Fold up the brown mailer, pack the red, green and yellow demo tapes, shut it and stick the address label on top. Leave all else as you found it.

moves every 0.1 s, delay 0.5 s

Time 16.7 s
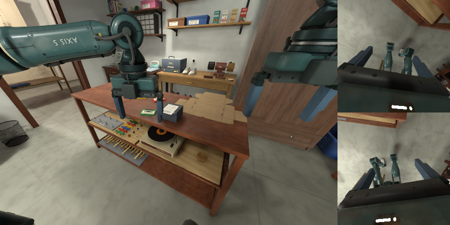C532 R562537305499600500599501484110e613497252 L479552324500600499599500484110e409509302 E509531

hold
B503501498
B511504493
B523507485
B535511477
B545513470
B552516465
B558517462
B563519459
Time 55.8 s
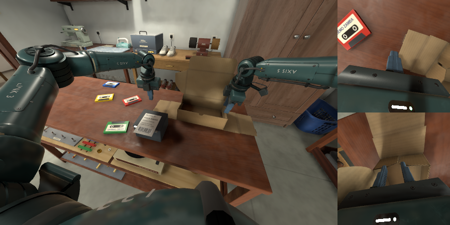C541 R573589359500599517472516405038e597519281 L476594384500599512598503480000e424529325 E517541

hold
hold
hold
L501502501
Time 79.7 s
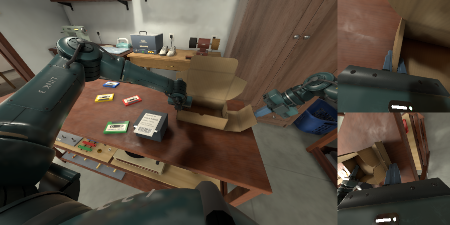C541 R597593347450582527570557457000e624538258 L519603376516583553595502469009e446524329 E517541

R488485504501500503515
R487489503500500504500
R485492504501499504530
R483496506506495503500e499500503
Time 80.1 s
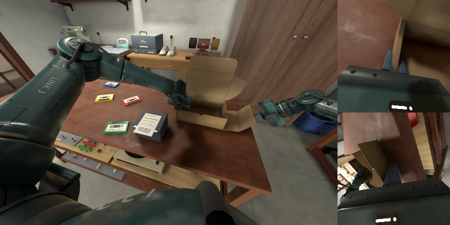C541 R593598348441575530561566456000e624543258 L519602376515583554595502470009e445524328 E517541

R481499509510491502527
R479500510508493502500
R478499510504496502510
R478496511504495498500
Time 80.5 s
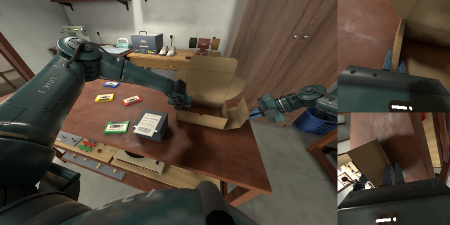C541 R588592349438571531558569457018e624542258 L519603377516583554595502470009e445524329 E517541

R478495512506493494500
R477495511504495492500
R477495510500498492500
R482499506498499494500
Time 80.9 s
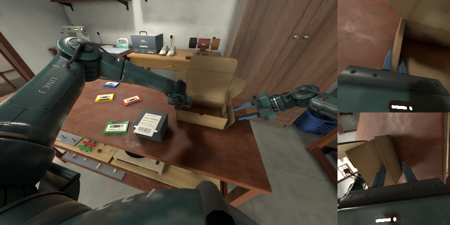C541 R580590352432565533558576471047e623543261 L519603377516583554595502470009e446524329 E517541

hold
hold
R500502502
R499503502500500498500
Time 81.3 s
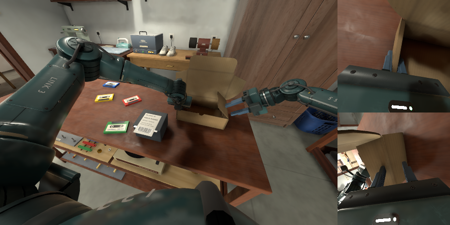C541 R572587356436570532567571478046e619540266 L518603377515583554595502470009e445524329 E517541

R497505505499502486500
R494508508498504473504e482464516
R495511510501506466500e475454518
R497514509505507465504
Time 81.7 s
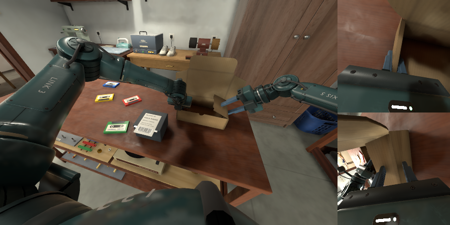C541 R570587356438572532568569478047e618539267 L519603377515583554595502470009e446524329 E517541

R500519509509506466500
R503521508512505469494e472479516
R506520507514503474500e484498512
R506517506515501480490e494511509
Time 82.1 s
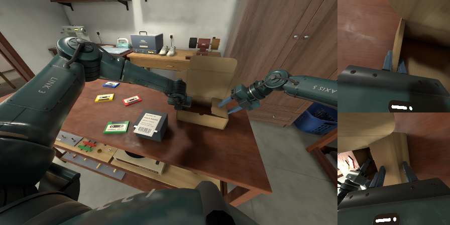C541 R568589358465587533585545473051e613527272 L519603377515583554595502470009e446524329 E517541

R509514504509500487500e500513505
R510511501503500493475e503509501
R510508500499501496500e503506500
R506504501499500497481
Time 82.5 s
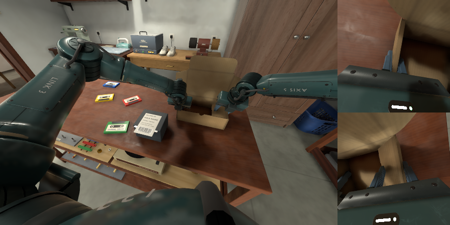C541 R569595360509587549595507470047e602517278 L519603377515583554595502470009e446524329 E517541

R506503501
R505505501
R504511501
R504519501
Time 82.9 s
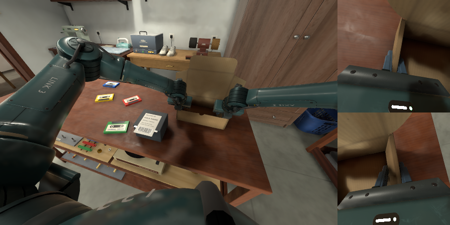C541 R571598361520581556595497470028e602521279 L519603377515583554595502470009e446524329 E517541

R504527501e497516507
R505532500497501497492e501525506
R505529499497501497504
R505528500497501497490
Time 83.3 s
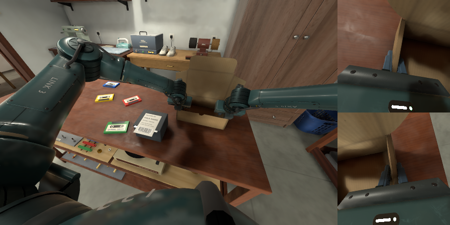C541 R573598361519580557596498471019e604521278 L519603377515583554595502470009e446524329 E517541

R505527500
hold
hold
hold
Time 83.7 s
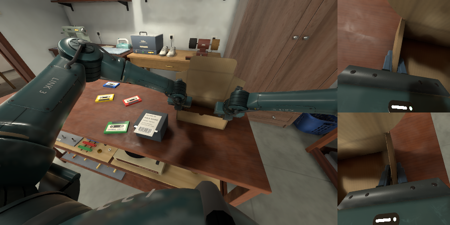C541 R573601361519580557596498471018e605526279 L519603377515583554595502470009e446525330 E517541

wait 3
R505513500498501496510
R504501501498501496491
R502499501
R502500502501501498488
R502501503501500498500
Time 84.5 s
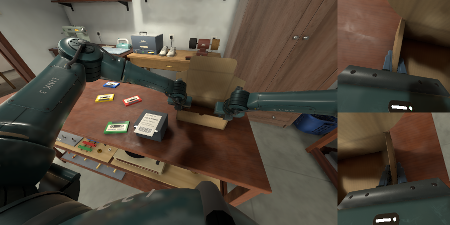C541 R573601361519580556596498471017e605526279 L519603377515583554595502470009e446525329 E517541

hold
hold
hold
hold
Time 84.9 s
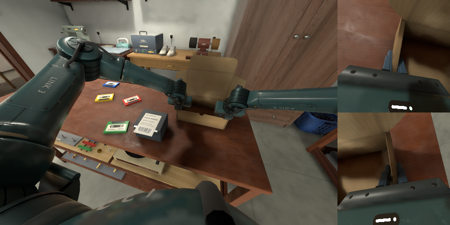C541 R573600360520582554595496470014e605525278 L519602377516583554595502470009e445524329 E517541

R500508502
R501515502
R501523501
R502529501499500498510
